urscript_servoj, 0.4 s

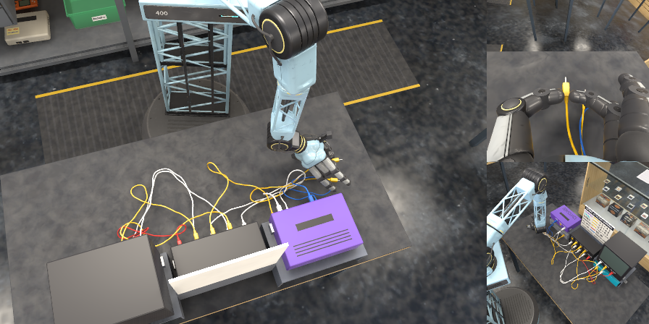R joints -35 70 2 110 -52 -50 78, 494 534 62, 2 78 -62, 99 9 14, 6, tips 0 -18 158, 30 99 175, 0 12 159, -30 95 176. Torso joints 765. Base. Camera 1095 138 1374, -41 5 -91, 0 100 6
servoj([-0.6188, 1.2173, 0.0277, 1.9240, -0.9027, -0.8778, 1.3609])
rq_move(245)
set_thumb([0.000, -0.018, 0.158])
set_index([0.030, 0.099, 0.175])
set_middle([0.000, 0.012, 0.159])
set_ring([-0.030, 0.095, 0.176])
set_torso([0.765])
set_base([0.000, 0.000, 0.0000])

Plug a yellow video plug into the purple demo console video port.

servoj([-0.6183, 1.0753, 0.0343, 2.2106, -0.5766, -0.9967, 1.2701])
rq_move(255)
set_thumb([0.000, -0.005, 0.149])
set_index([0.030, 0.096, 0.175])
set_middle([0.000, -0.008, 0.147])
set_ring([-0.030, 0.094, 0.176])
